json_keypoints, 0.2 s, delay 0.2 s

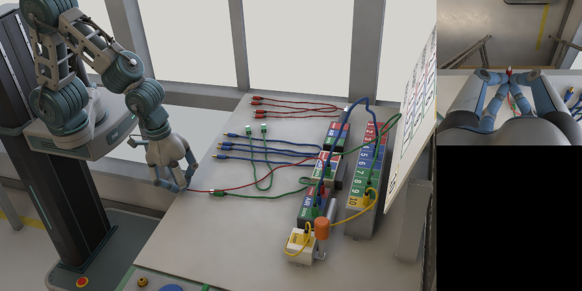R 476 -165 882, 16 0 -99, 70 71 12, 6, tips 0 -15 156, 14 0 155, 0 10 154, -11 0 154. Base. Camera 983 -901 1634, -37 72 -59, 92 38 -12
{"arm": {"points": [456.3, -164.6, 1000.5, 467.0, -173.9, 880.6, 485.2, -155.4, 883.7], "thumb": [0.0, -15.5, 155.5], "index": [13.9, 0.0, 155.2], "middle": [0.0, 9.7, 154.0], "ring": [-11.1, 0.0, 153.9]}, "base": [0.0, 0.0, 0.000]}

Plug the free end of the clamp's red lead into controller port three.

{"arm": {"points": [453.5, -164.8, 997.1, 466.1, -173.2, 877.4, 482.7, -156.2, 880.4], "thumb": [0.0, -13.5, 155.5], "index": [10.9, 0.0, 154.2], "middle": [0.0, 10.0, 154.9], "ring": [-11.4, 0.0, 154.7]}, "base": [-0.2, 0.0, 0.000]}
